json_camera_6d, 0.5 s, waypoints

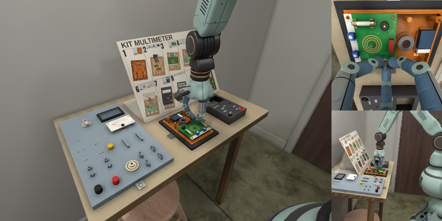R 111 21 632, 4 82 56, -11 -56 82, 10, tips 0 -15 146, 11 5 145, -10 5 146. Camera 399, -1 -83 -55
{"arm": {"position": [0.111, 0.021, 0.632], "rotation": [-0.993, 0.095, -0.074, -0.114, -0.558, 0.822], "gripper": 0.010, "thumb": [0.000, -0.015, 0.146], "index": [0.011, 0.005, 0.145], "middle": [-0.010, 0.005, 0.146]}}

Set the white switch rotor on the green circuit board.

{"arm": {"position": [0.111, 0.016, 0.629], "rotation": [-0.992, 0.099, -0.071, -0.114, -0.549, 0.828], "gripper": 0.014, "thumb": [0.000, -0.015, 0.146], "index": [0.012, 0.007, 0.146], "middle": [-0.014, 0.008, 0.147]}}
